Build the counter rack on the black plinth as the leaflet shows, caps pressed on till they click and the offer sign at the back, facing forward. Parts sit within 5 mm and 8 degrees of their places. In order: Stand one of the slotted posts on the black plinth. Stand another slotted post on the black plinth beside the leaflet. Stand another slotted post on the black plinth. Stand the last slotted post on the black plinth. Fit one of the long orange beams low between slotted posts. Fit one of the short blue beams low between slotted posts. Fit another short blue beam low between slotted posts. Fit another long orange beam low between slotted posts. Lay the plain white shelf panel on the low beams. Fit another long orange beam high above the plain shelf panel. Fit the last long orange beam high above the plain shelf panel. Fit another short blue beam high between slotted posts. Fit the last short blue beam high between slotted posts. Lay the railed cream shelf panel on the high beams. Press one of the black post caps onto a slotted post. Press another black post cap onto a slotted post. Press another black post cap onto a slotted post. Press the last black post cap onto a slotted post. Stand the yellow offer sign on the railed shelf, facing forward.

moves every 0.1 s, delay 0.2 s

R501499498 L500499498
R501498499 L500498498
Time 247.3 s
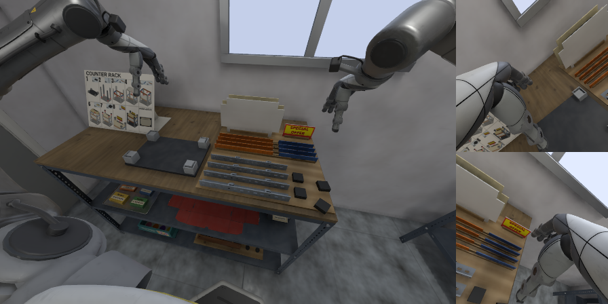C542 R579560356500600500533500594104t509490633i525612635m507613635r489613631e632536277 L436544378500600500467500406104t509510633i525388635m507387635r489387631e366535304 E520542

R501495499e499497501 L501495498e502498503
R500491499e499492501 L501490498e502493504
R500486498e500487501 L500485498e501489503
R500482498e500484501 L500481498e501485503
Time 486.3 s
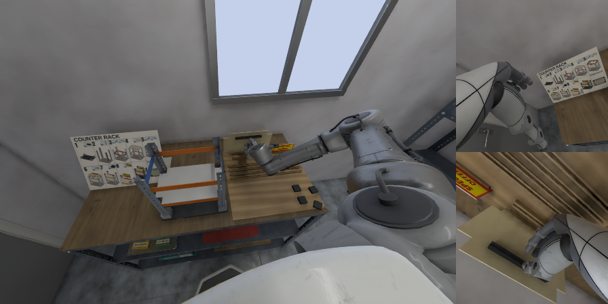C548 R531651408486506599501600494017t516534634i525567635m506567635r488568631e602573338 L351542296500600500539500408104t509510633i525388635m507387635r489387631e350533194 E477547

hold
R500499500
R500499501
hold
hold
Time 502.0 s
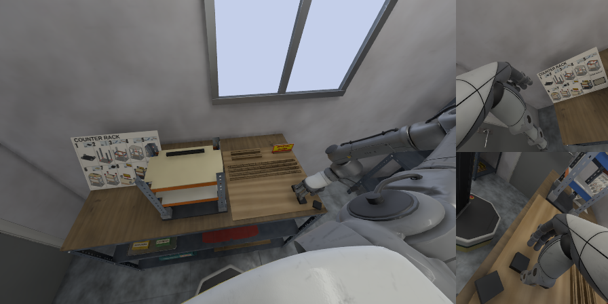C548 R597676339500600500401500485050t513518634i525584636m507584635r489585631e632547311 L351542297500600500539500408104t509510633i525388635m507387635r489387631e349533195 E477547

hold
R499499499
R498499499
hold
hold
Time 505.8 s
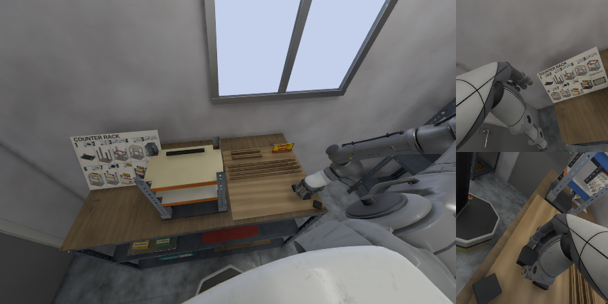C548 R596674339500600500401500486032t515527634i525575635m506575635r489570631e634548308 L351542297500600500539500408104t509510633i525388635m507387635r489387631e349533195 E477547

R495494499500499500500t499515496
R487486499500496500500t499515496
R476477499500492500500t499515496
R466470498500489500500t499515496
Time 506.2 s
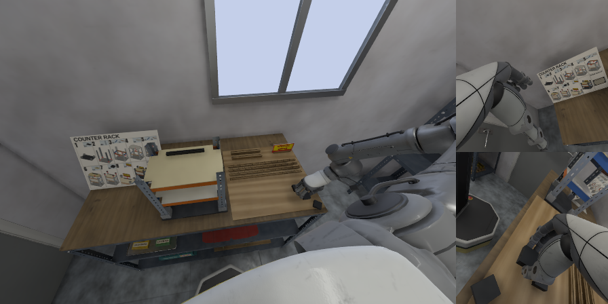C548 R595674339500600500401500486032t515527634i525575635m506575635r489570631e634548308 L351542297500600500539500408104t509510633i525388635m507387635r489387631e349533195 E477547

R459465498500486500500t499515496
R457463497500484501500t499515497
R456463497500482501500t499515497
R455463497500481501500t499515496
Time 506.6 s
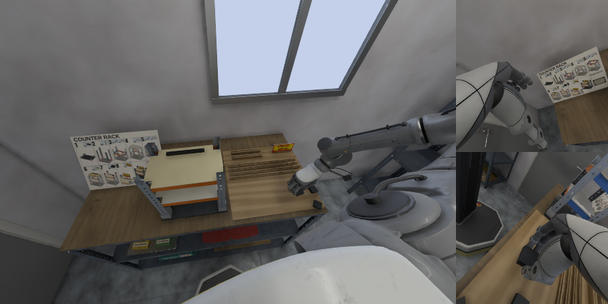C548 R580661339500600500405500469032t515527634i525575635m506575635r489570631e633541308 L351542297500600500539500408104t509510633i525388635m507387635r489387631e349533195 E477547

R455463497499481500500t499515496i500491498
R455464497499480500500t499515496e489500518
R456465496499480501500t498515496
R457466496500480501500t498515496
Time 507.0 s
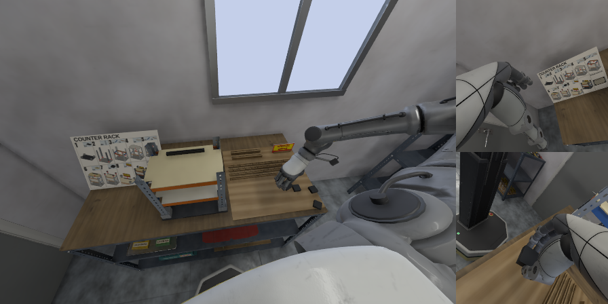C548 R562646338500600500417500444032t515526634i525575635m507575635r489570631e631539311 L351542297500600500539500408104t509510633i525388635m507387635r489387631e349533195 E477547

R458467496500480501500t498515496
R458467496499480501500t498515496
R458467495499480500500t498515496
R458467495499480500500t498515496
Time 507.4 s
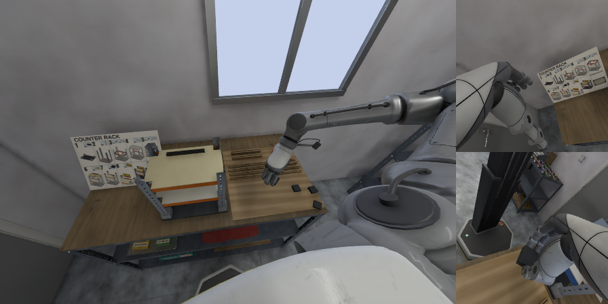C548 R544632336499600500436499423032t515526634i526574635m507575635r489570631e626540319 L351542297500600500539500408104t509510633i525388635m507387635r489387631e350533195 E477547

R458467495500480500500t498515496e465504534
R457467495500480501500t498515496
R455466494499480500500t498515496
R454466494499480500500t498515496
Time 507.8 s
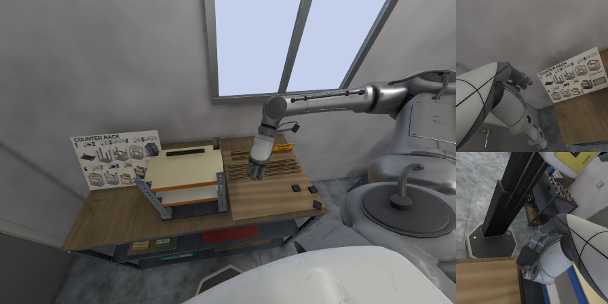C548 R527619334500600499461499408032t515526634i526574635m507575635r489570631e614543332 L351542296500600500539500408104t509510633i525388635m507387635r489387631e350533195 E477547

R453466494500481500500t498515496
R454466493500482501500t498515497e445495528
R454467492500483500500t498515497e441493525
R455469492500484500500t498515496e440493521
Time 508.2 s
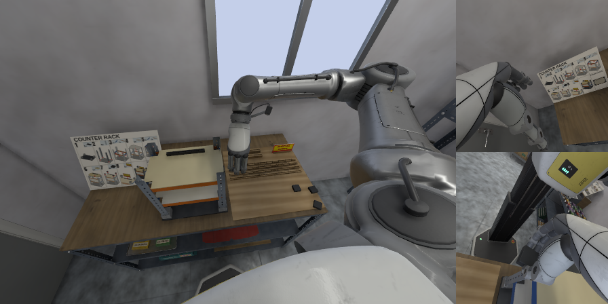C548 R508605332500600499488499401032t515526634i526574635m507575635r489570631e595544345 L351542296500600500539500408104t509510633i525388635m507387635r489387631e350533194 E477547

R459474493500487500500t498515496e444494516
R466481494500490501500t498515496e456494510 Le498506505
R478494496500494501500t498515496
R491508498t498515496
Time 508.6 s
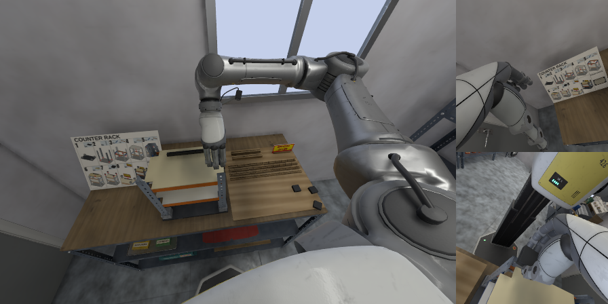C548 R490594330500600499509499400032t515526634i526574635m507575635r489570631e572541354 L351543296500600500539500408104t509510633i525388635m507387635r489387631e350533194 E477547

R500513499t498515496
R503508499500500500500t498515496
Rt498515496
Rt497515496
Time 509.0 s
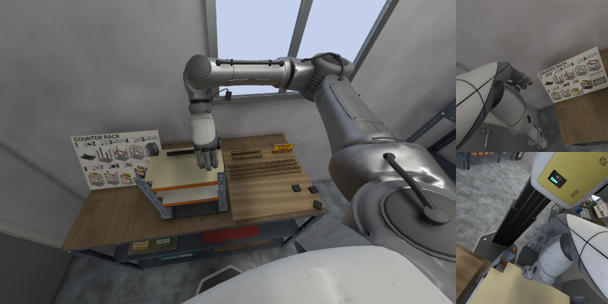C548 R486596329500600498513499401032t515526634i526574635m507575635r489570631e565542355 L351542296500600500539500408104t509510633i525388635m507387635r489387631e350533195 E477547

R501500499t497515496
Rt497515497
Rt497515497
R504500500t497515496
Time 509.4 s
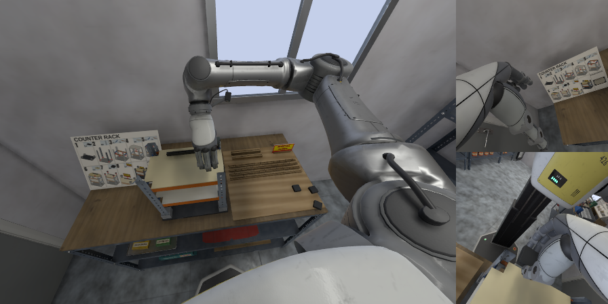C548 R485596329500600499513499401032t515526634i526574635m507575635r489570631e564542355 L351542296500600500539500408104t509510633i525388635m507387635r489387631e350533195 E477547

R504500500t497515496
Rt497515496
Rt497515496
Rt497515496
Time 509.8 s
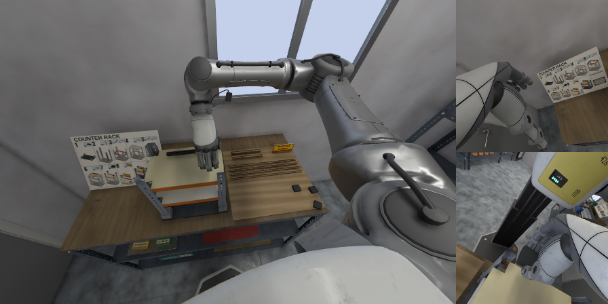C548 R486596329500600499513499401032t515526634i526574635m507575635r489570631e565542355 L351542296500600500539500408104t509510633i525388635m507387635r489387631e350533195 E477547

R502500499t497515496
R507504499t497515496
R514508500t497515496
R518511500t497515496
R517513500t497515496
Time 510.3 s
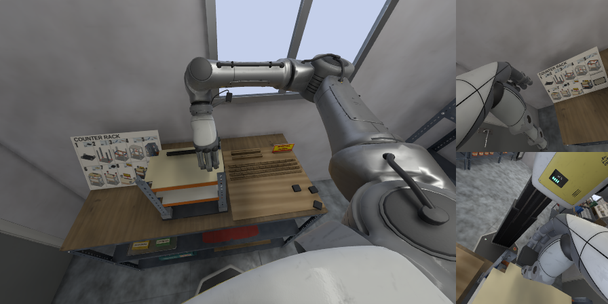C548 R487597329500600499513499401032t515526634i526574635m507575635r489570631e566543355 L351542296500600500539500408104t509510633i525388635m507387635r489387631e350533195 E477547

R511514499t497515496
R505513499t497515496
R502508499t497515496
R501504499t497515496
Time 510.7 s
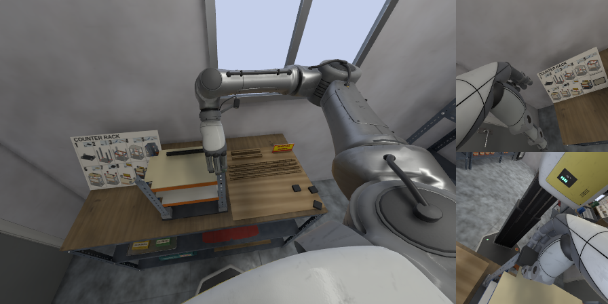C548 R492602329500600499513499401032t515526634i526574635m507575635r489570631e571546354 L351542296500600500539500408104t509510633i525388635m507387635r489387631e350533195 E477547

R501500499t497515496
Rt497515497
Rt497515497
Rt497515496
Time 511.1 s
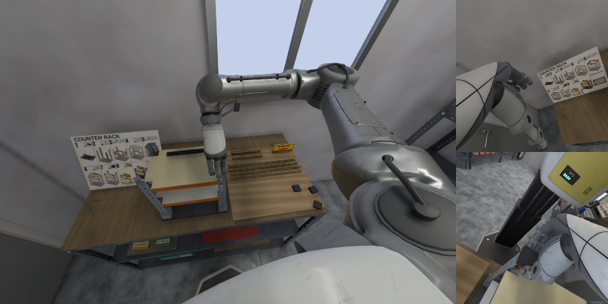C548 R493605329500600499513498401032t515526634i526574635m507575635r489570631e571547354 L351542296500600500539500408104t509510633i525388635m507387635r489387631e350533195 E477547

Rt497515496
R501499499t497515496
Rt497515496
Rt497515496
Rt496515496
Rt496515496
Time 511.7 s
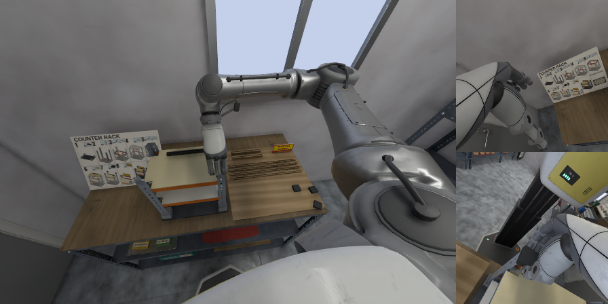C548 R492604329500600499513499401032t515526634i526574635m507575635r489570631e571547354 L351542296500600500539500408104t509510633i525388635m507387635r489387631e350533195 E477547

R502499500500501501500t496515496m500494498
R502501500t496515496
R502503500t496515496
R502506500t496515496
R502507500t496515496e498503501
R502507499t496515496e498501501
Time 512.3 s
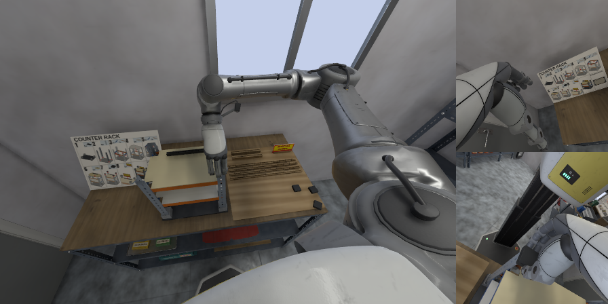C548 R492605329500600499512499401032t515526634i526574635m507575635r489570631e572547354 L351542296500600500539500408104t509510633i525388635m507387635r489387631e350533195 E477547

R502506499t496515496
R501505499t496515496
R501504499t496515496
Rt496515496
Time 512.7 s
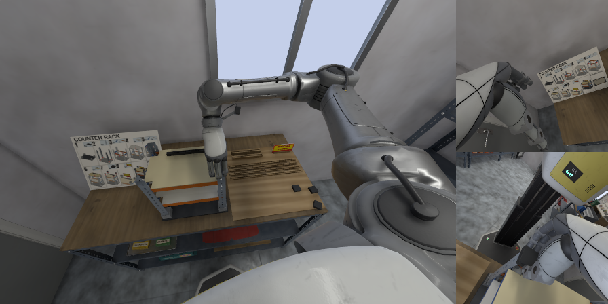C548 R493608329500600498513498401032t515526634i526574635m507575635r489570631e571548354 L351542296500600500539500408104t509510633i525388635m507387635r489387631e350533195 E477547

R502502500t496515496
Rt496515496
Rt496515497
Rt496514497
R502500500t496514497
R502499500t496515496
R502497500t496515496
Rt496515496
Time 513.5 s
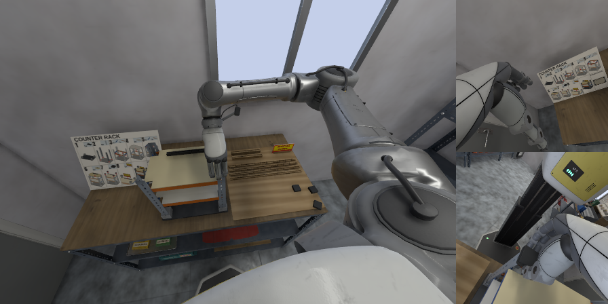C548 R493608330499600499513499401032t515526634i526574635m507575635r489570631e571548354 L351542296500600500539500408104t509510633i525388635m507387635r489387631e350533195 E477547

R502497499t496515497
Rt496515497
Rt496515496
Rt496515496
Rt497509498i499495499m500496499
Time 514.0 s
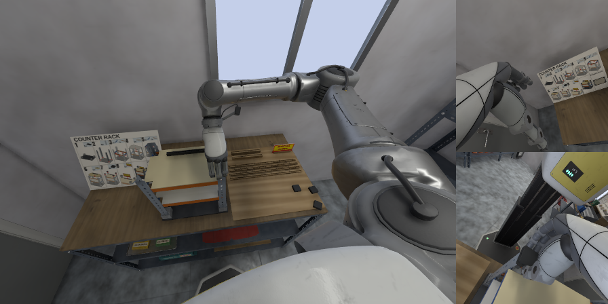C548 R493608329500600499512499401032t515526634i526574635m507575635r489570631e572548354 L351542296500600500539500408104t509510633i525388635m507387635r489387631e350533195 E477547

R501498499499500500500t500501500i500499500m500499500
Rt500499500i500501500m500501500r500501500
hold
Rt500499500i500501500m500501500r500502500
Ri500501500m500501500r500502500
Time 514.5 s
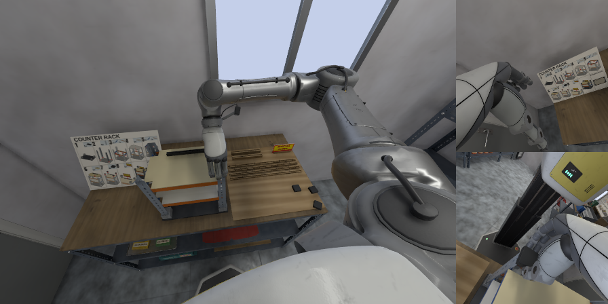C548 R493608329500600498512498401036t514524634i526576635m507576635r489571631e571548354 L351542296500600500539500408104t509510633i525388635m507387635r489387631e350533195 E477547

R502499500t499496500i500504500m500504500r500504500
Rt499493500i500507500m500507500r500510500
Ri499507500r500512500
hold
hold
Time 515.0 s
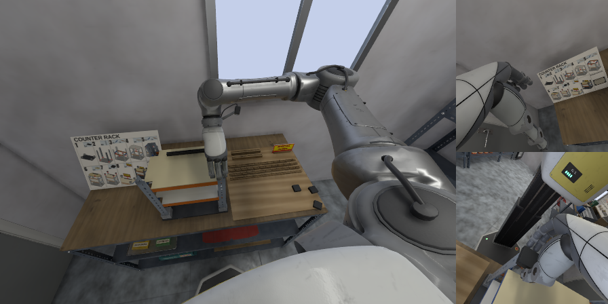C548 R493607329500600498512498401047t513519634i526582635m507582635r489579632e571548354 L351542296500600500539500408104t509510633i525388635m507387635r489387631e350533195 E477547

Rm499501500
R501496499
R502487499
R502478500
R502473502499501501500
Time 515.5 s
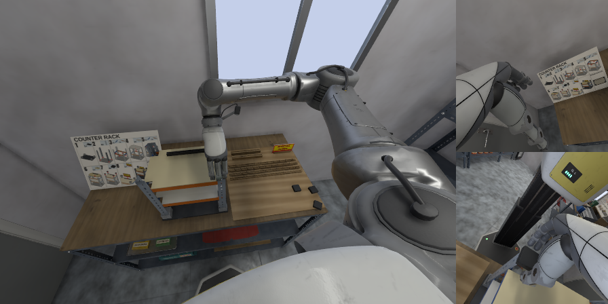C548 R493607329500600498512498401051t513517634i525584635m507584636r489585631e571548354 L351542296500600500539500408104t509510633i525388635m507387635r489387631e350533195 E477547

R502475507498504502500t500501500m500499500r500499500
R504481517496507503500
R506490528493509504500e511499497
R508498538491512505500
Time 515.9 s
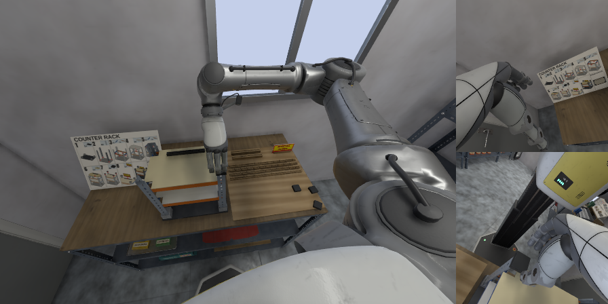C548 R493598331498600497510497401051t513517634i525584635m506585636r489585631e573544354 L351542296500600500539500408104t509510633i525388635m507387635r489387631e350533195 E477547

R510504543490514506500i500499500
R512509544490516507500
R514513541491516506500
R516515538491516506500
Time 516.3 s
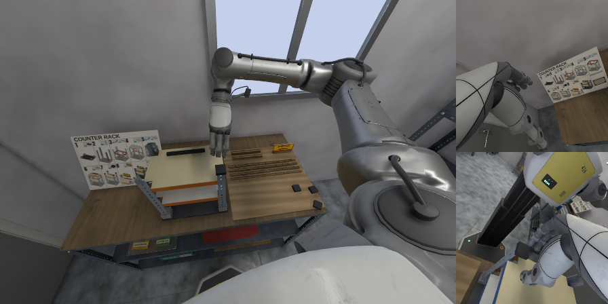C548 R495595345490598485495485401050t513518634i525584635m506584636r489585631e579545352 L351542296500600500539500408104t509510633i525388635m507387635r489387631e350533195 E477547

R517516536491516505500e510516496
R519518534491517505500e509514496
R520520531491517505500
R523522528491517504500
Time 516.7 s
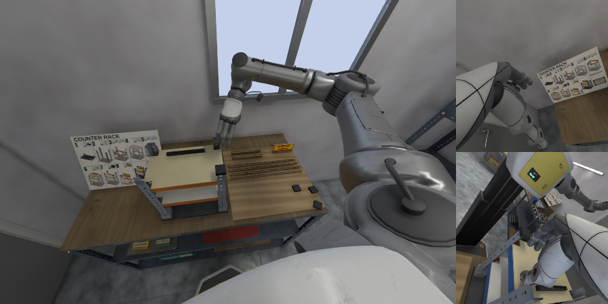C548 R499600359479595476477472407050t513518634i525584635m506584636r489585631e585552350 L351542296500600500539500408104t509510633i525388635m507387635r489387631e350533194 E477547

R524523524492517504500
R526523521492517503500
R529524518491518503500e515527489
R531524514491518502500e517533486
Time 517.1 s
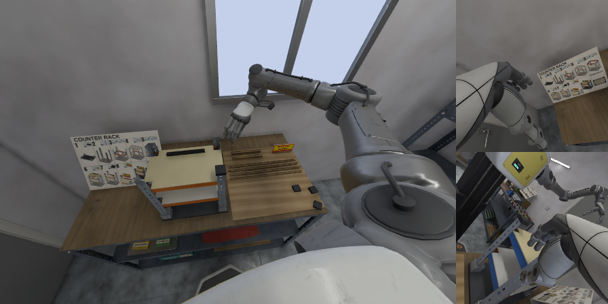C548 R507610373465589470456456422050t513518634i525584635m506584635r489585631e590559347 L351542296500600500539500408104t509510633i525388635m507387635r489387631e350533194 E477547

R533526510492518501500e520534482
R533525506492518501500e522531479
R535526502492518500500e524531475
R536526498492518500500e525528473
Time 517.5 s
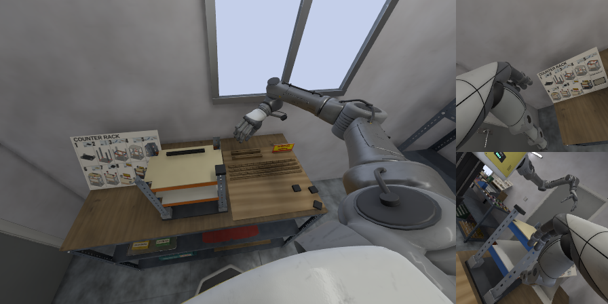C548 R517618379456584469442446439050t513518634i525584635m506584635r489585631e598570341 L351542296500600500539500408104t509510633i525388635m507387635r489387631e350533194 E477547

R537525494492518499500e526524471
R538525491492518498500e528517470
R538524489493518497500e529515467
R538523486493518496500e529512465
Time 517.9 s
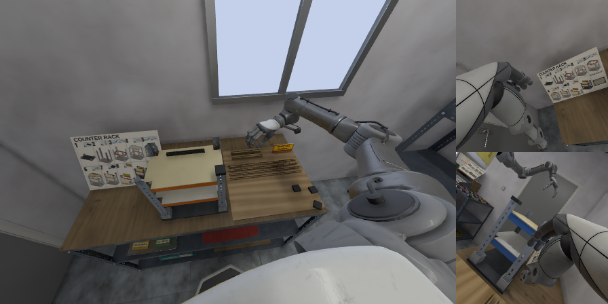C548 R533631380447580472427440466050t513518634i525584635m506584635r489585631e609581330 L351542296500600500539500408104t509510633i525388635m507387635r489387631e350533194 E477547

R539523483493518495500e529508463
R540523481493517493500e529500462
R540523478494517492500e528499462
R541522477495516491500e528492460
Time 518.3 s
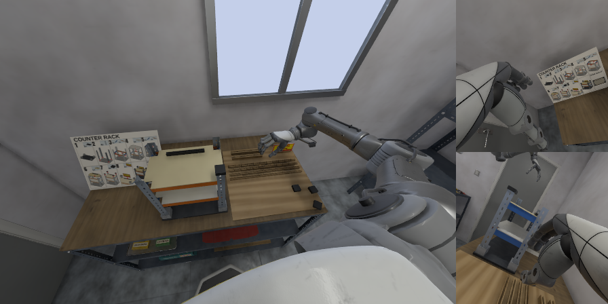C548 R549640375445581477418443492050t513518634i525584635m506584636r489585631e622586315 L351542296500600500539500408104t509510633i525388635m507387635r489387631e349533195 E477547

R542523474496516490500
R543522472497515488500
R542522470497514487500e523478464
R542521470498513486500e519480467
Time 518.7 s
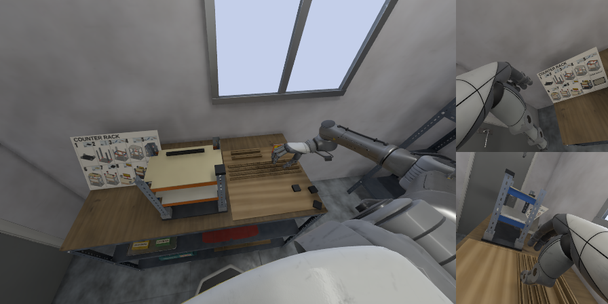C548 R564649368450585483413452514050t513518634i525584635m506584635r489585631e633582300 L351542297500600500539500408104t509510633i525388635m507387635r489387631e349533195 E477547

R541521468500511486500e517475470
R541520467501510486500e514470477
R540521466502509485500
R540521467502507485500
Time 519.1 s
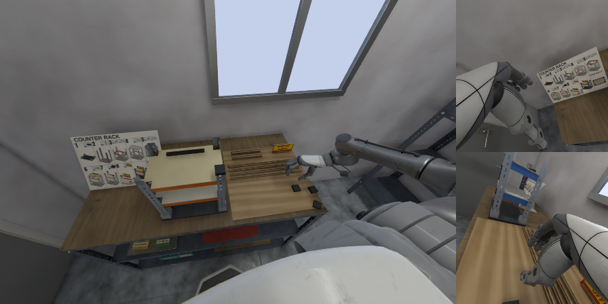C548 R584660355466593489410472534050t513518634i525584635m506584635r489585631e642572286 L351542297500600500539500408104t509510633i525388635m507387635r489387631e349534195 E477547

R539520466503506485500
R537519467503505486500e505476488
R532517470503504488500e504481489
R525515476503502491500e502490493
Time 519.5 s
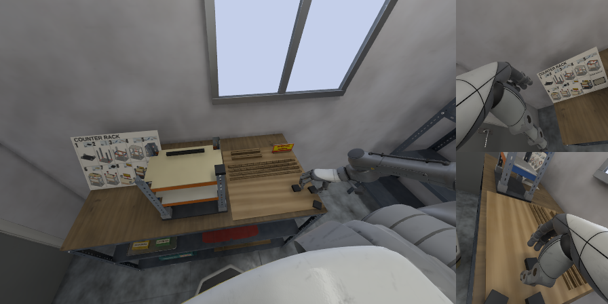C548 R601669342485599495411489544050t513518634i525584635m506584635r489585631e646561277 L351542297500600500539500408104t509510633i525388635m507387635r489387631e349534196 E477547

R517511483502501494500e501495496
R509505491e500497500
Re500498501
R500499499500500499500
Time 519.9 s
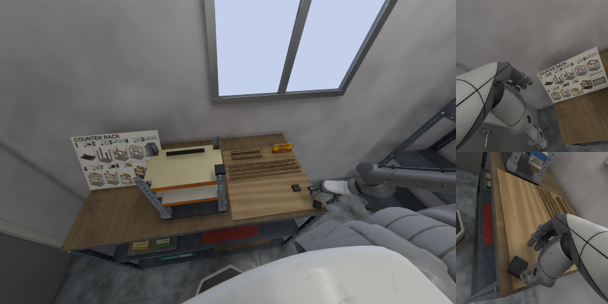C547 R613676333498600499412499547050t513518634i525584635m506584635r489585631e647556274 L351542297500600500539500408104t509510633i525388635m507387635r489387631e349534196 E477547

hold
hold
R499507501
R499514502501500500500
